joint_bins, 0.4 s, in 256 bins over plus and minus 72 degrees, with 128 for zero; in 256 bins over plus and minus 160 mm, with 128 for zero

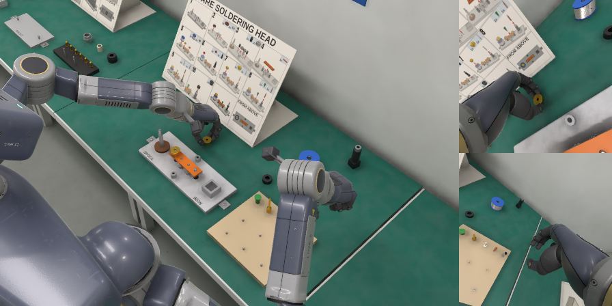R joints 75 76 -60 104 60 -91 31, 478 -395 192, 0 0 -100, 97 -26 0, 30, tips 15 24 124, 24 69 125, 6 69 125, -10 40 66, -22 39 59. L joints 15 86 -106 63 69 -43 42, 647 28 16, 0 0 -100, -94 34 0, 18, tips 15 -30 124, 23 -64 125, 6 -62 125, -10 -40 61, -21 -40 55. Torso joints 502. Base. Camera -175 -587 1097, 56 37 -74, 54 -84 0

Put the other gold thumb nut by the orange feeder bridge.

128 128 128 128 128 128 128 81 128 128 128 128 128 128 128 128 128 128 128 128 128 128 128 128 131 129 131 127 124 132 9 128 128 128 128 128 128 128 128 128 128 127 126 127 127 126 128 128 128 128
